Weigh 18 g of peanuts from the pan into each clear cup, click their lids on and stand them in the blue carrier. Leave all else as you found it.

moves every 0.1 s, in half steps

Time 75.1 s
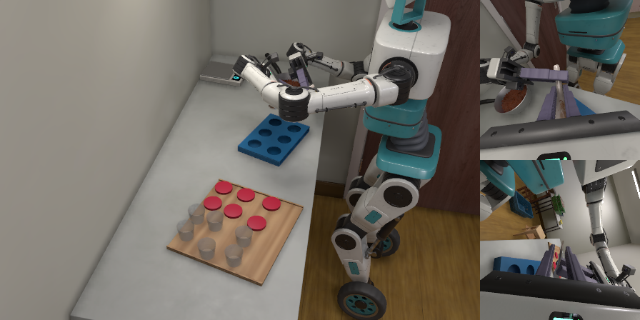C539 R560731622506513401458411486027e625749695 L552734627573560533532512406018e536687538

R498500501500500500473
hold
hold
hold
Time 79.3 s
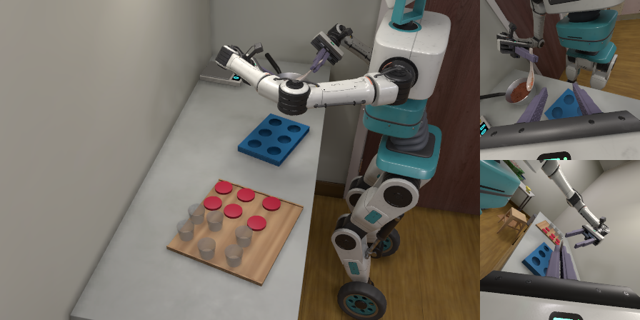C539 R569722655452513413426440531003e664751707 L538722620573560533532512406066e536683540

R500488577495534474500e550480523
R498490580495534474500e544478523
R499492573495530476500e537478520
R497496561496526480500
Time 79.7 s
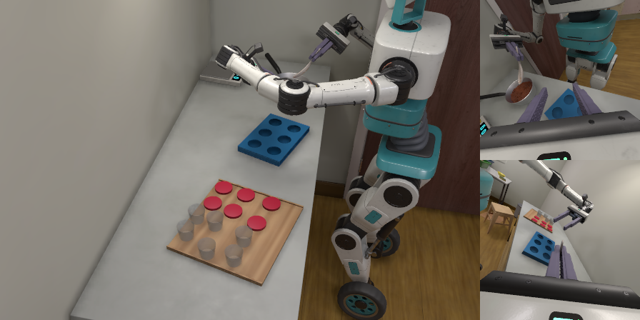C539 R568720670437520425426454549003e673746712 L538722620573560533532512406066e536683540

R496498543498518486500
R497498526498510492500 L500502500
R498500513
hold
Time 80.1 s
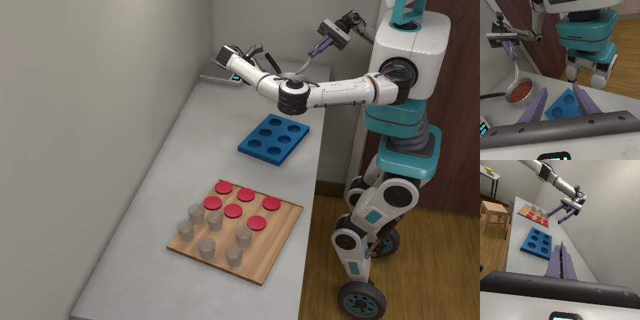C539 R568719677432524430428460557003e676744714 L538723620573560533532512406066e536683540

hold
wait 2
L500502500
L499504502498498501500
L497508503498494499500e499512496
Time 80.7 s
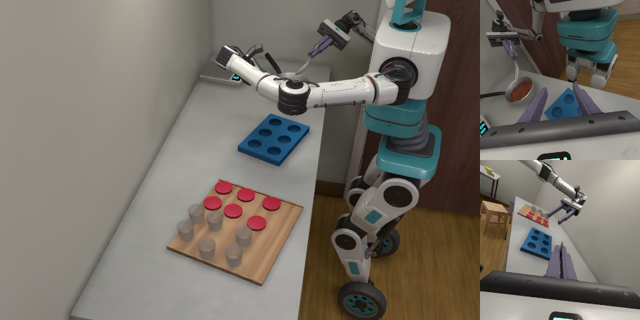C539 R568719677432524430428460557003e676744714 L538723621573560533533511406066e536683540

L497512503498492499500e503522495
R500498500 L495516504496490499500e502526493
L493516504494486500500e504530491
L488520503493482498500e505534488
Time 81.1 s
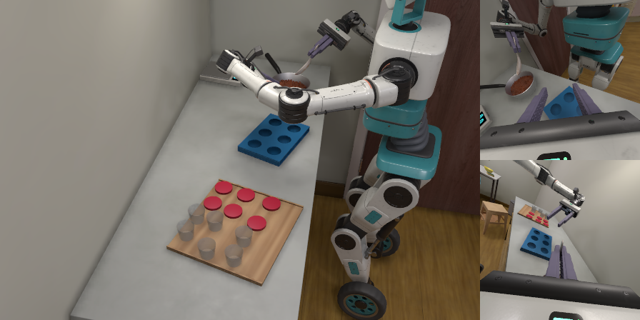C539 R568719677432524430428460557003e676745714 L537726622571561536540508409066e536689539

L484522503493478498500e508542485
L480526502493476498500e511544482
L475528499493472496500e513542480
L470528496491468496500e517548478
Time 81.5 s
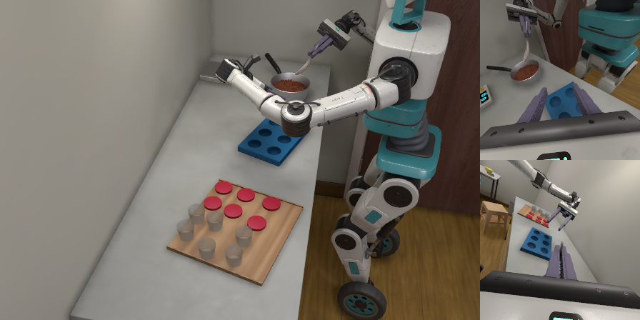C539 R568719677432524430428460557003e676744714 L532732622563561547559501419066e538697535

L464530492489464497500e522552475
L456532486488460495500e524550474
L450534477488454495500e526548469
L442536467488450495500e532548466
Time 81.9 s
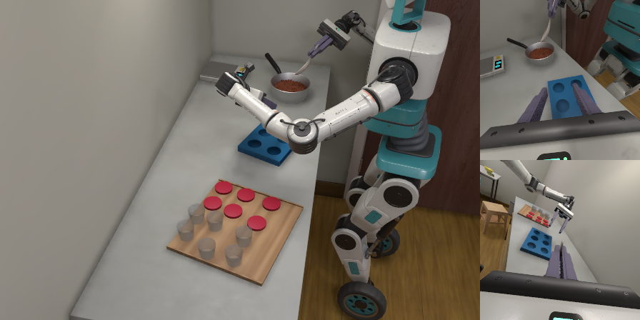C539 R568719677432524430428460557003e676744714 L523739619550564558579493439066e543709529

L438538458486448494500e536546467
L432538445485444492500e538544466
L428538433486440494500e541540463
L426538419486438494500e545534460
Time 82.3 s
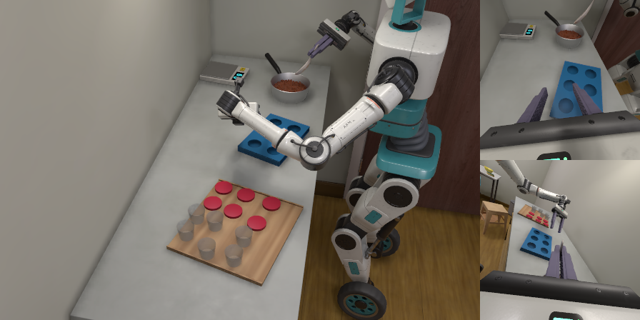C539 R568719677432524430428460557003e676744714 L508747607527569568596484478066e552718521

L426534405486436494500e543530462
L429532392483436492500e545526462
L432530380484434494500e545518462
L438524372484436496500e547514461
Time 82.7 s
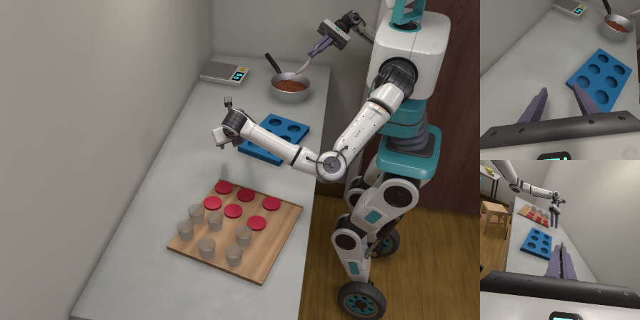C539 R568719677432524430428460557003e676744714 L491755579493577564591479535066e562724513

L446516364485436498500e546510464
L451510362485438498500e544506466
L459504360485440500500e540500467
L468496361486444502500e539500470
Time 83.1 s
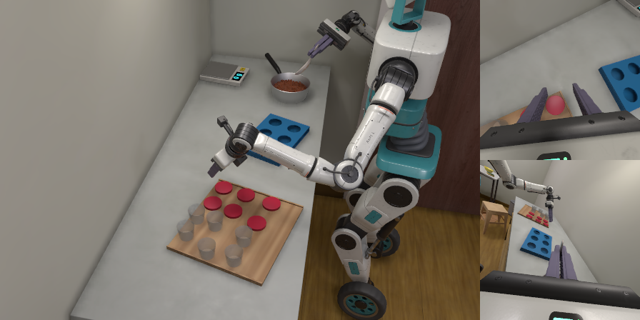C539 R568719677432524430428460557003e676744714 L482757552470582549569483571066e572725505

L476488367488448503500e538498472
L482484374489452505500e534494473
L487480383489456505500e531492476
L492476394490462507500
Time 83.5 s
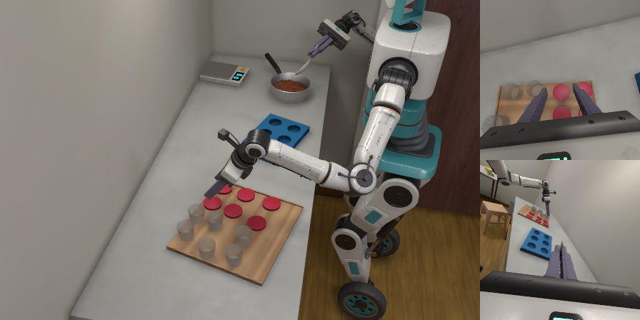C539 R568719677432524430428460557003e676744714 L478754524453584528538491592066e579724499

L496476407490466507500
L498478423491472505500
L499480438495478504500
L500482450495482506500
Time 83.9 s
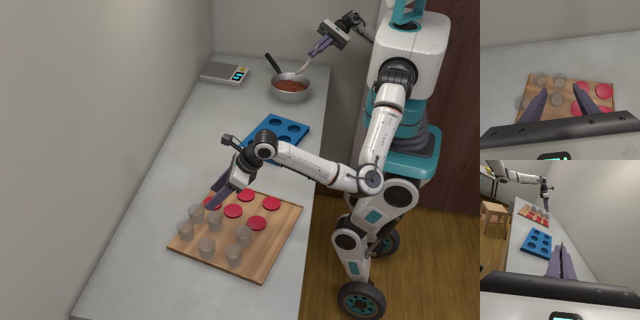C539 R568719677432524430428460557003e676744714 L477748505445583510516498599066e583723497

L500488465497488503500e510494491
L501494483498494501500e506492492
L500498494498496501500
hold
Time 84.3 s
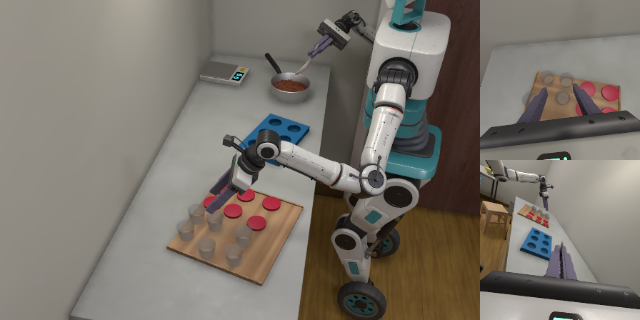C539 R568719677432524430428460557003e676744714 L478747501443582506511500599066e585722495

hold
L498510501500502500500
L496524501
L496544501
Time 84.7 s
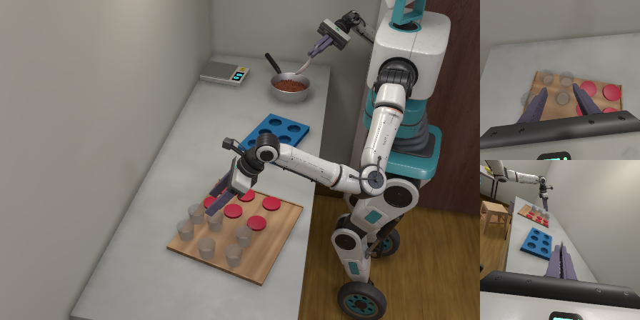C539 R568719677432524430428460557003e676744714 L477750501443582507512500599066e585723496

L494558502
L496562501
L500560500
L502548499
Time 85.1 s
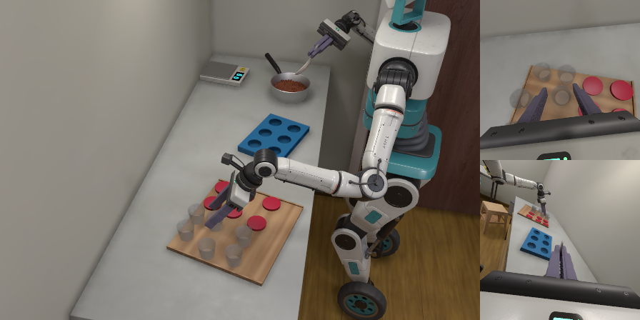C539 R568719677432524430428460557003e676744714 L477764501443582507512500599066e587727498

L500530500
L500514500
hold
hold
L500498500500500500497
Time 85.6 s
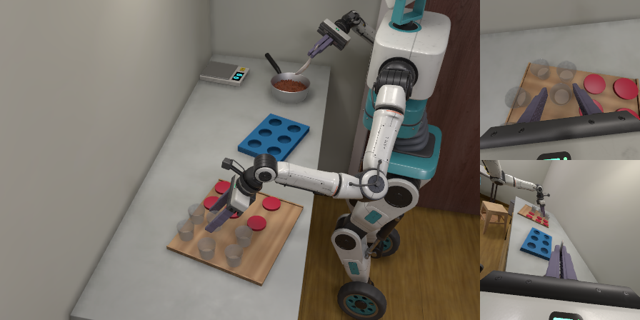C539 R568719677432524430428460557003e676744714 L477766501443582507512500599066e588729499

hold
hold
L500500500500500500496
L500500500500500500497
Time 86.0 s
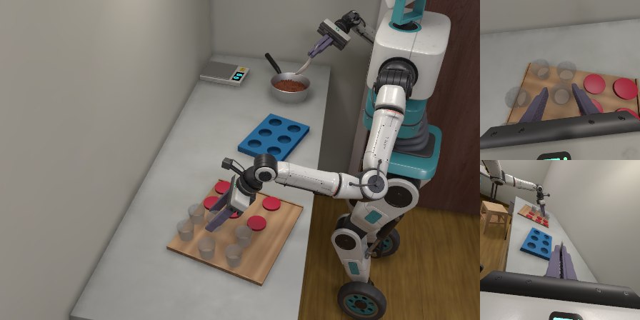C539 R568719677432524430428460557003e676744714 L477766501443582507512500599060e588729499

hold
L500500500500500500497
hold
L500500500500500500497
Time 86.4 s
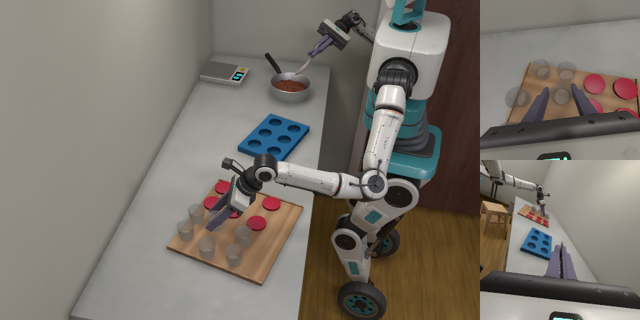C539 R568719677432524430428460557003e676744714 L477766501443582507512500599053e588729499

hold
L500500500500500500497
hold
L500500500500500500497
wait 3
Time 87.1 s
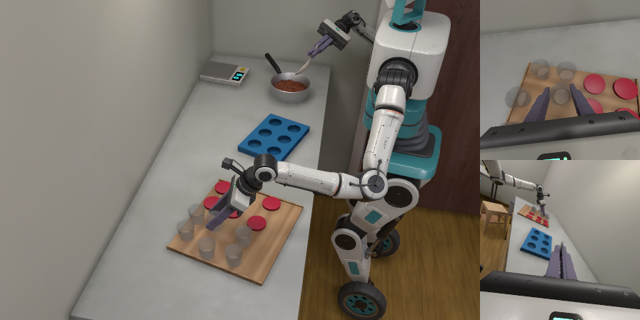C539 R568719677432524430428460557003e676744714 L477766501443582507512500599051e588729499

L500492500
L500480500
L500462500
L502446501
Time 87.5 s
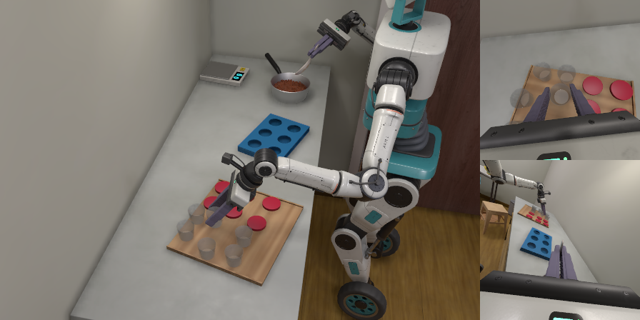C539 R568719677432524430428460557003e676744714 L477760501443582507512500599051e587727498

L512440507e496486493
L524444512e505494494
L536462517e515504496
L539480518e523510500
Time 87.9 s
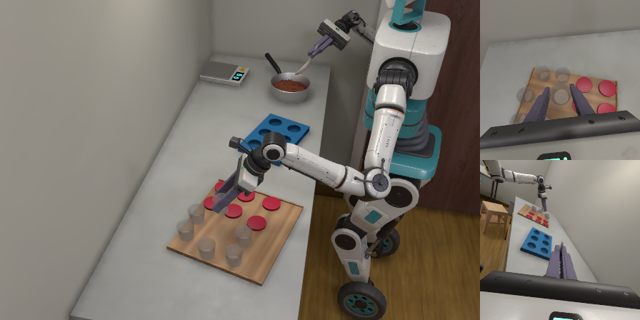C539 R568719677432524430428460557003e676744714 L483750504443582507512500599051e589726496

L531492514e520512503
L521498508
L512502505
hold
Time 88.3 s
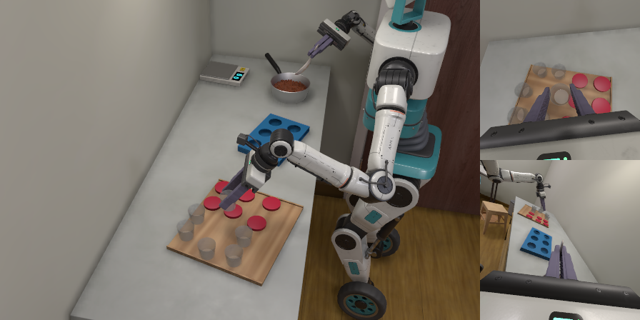C539 R568719677432524430428460557003e676744714 L487749506443582507512500599051e592728497

hold
B500500499
B500500494
B500500484
B500500473
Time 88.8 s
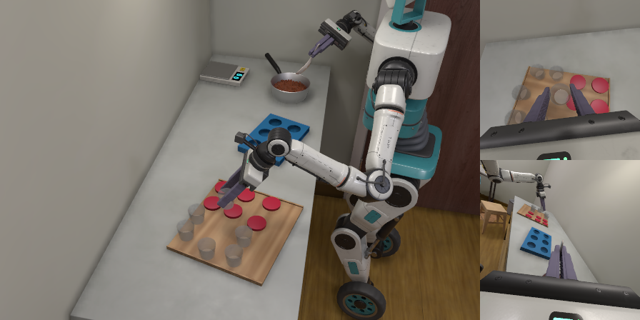C539 R569719678431524431429460558003e678744713 L485749508443582508513500599051e590728498

L499500502 B500500462
R502500501500502500500 B500500452
L499500502 B500500443
B500500436
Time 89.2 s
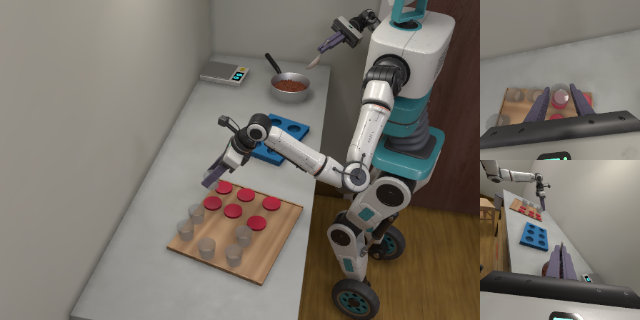C539 R580719689421524443439460568003e693744708 L472749534445582516528500596051e574728507

L499498502500502500500 B500500430
B500500426
B500500424
B500500423
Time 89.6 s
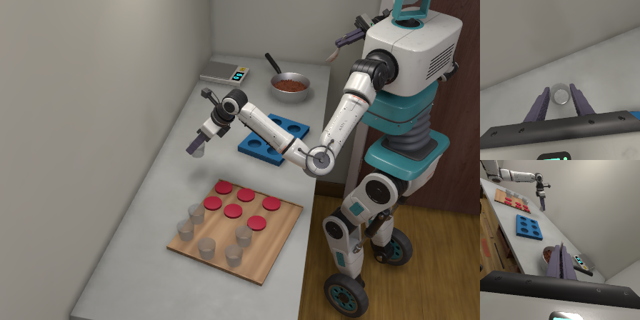C539 R600719701411524462455460580003e714744695 L460749575450582528549500587051e553727526

B500500424
B500500427
R500500500 B500500431
B500500437
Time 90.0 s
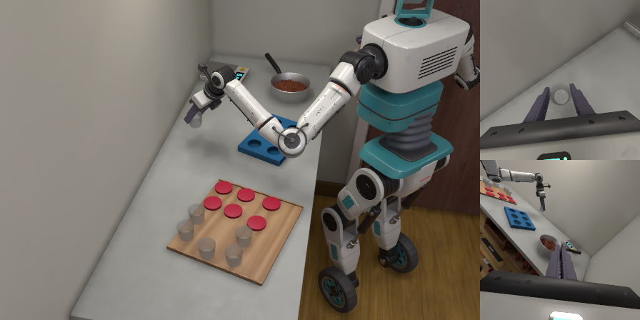C539 R620719709405524481472460587003e732744677 L457749613457582537566500575051e537727549

B500500445
L499500498 B500500454
B500500463
B500500474
